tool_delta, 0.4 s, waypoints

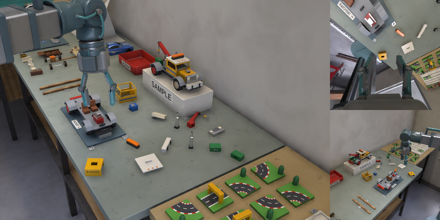R -168 461 790, 7 98 -18, 99 -9 -6, 58. Base. Camera 620, 1 53 85, 100 -1 0

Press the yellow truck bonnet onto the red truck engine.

R454527525500510410500 B500500500
